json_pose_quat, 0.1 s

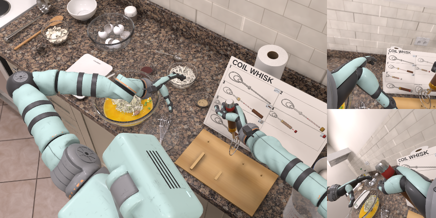R 450 84 301, -29 94 -17, 96 30 0, 0, tips 17 50 94, 19 32 59, 5 31 55. L 451 214 273, 26 -74 -62, -94 -33 0, 81, tips 13 31 89, 18 -110 90, 3 -110 91. Base. Camera -136 -192 1197, 45 37 -81, 61 -79 -2
{"right": {"position": [0.450, 0.084, 0.301], "rotation": [0.517, -0.454, -0.617, -0.382], "gripper": 0.000, "thumb": [0.017, 0.050, 0.094], "index": [0.019, 0.032, 0.059], "middle": [0.005, 0.031, 0.055]}, "left": {"position": [0.451, 0.214, 0.273], "rotation": [0.252, 0.735, -0.521, 0.354], "gripper": 0.081, "thumb": [0.013, 0.031, 0.089], "index": [0.018, -0.110, 0.090], "middle": [0.003, -0.110, 0.091]}, "base": [0.000, 0.000, 0.000]}

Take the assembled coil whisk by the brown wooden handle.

{"right": {"position": [0.449, 0.081, 0.302], "rotation": [0.515, -0.455, -0.619, -0.381], "thumb": [0.021, 0.061, 0.087], "index": [0.018, 0.032, 0.055], "middle": [0.005, 0.035, 0.050]}, "left": {"position": [0.450, 0.214, 0.273], "thumb": [0.012, 0.031, 0.090]}, "base": [0.000, 0.001, 0.000]}
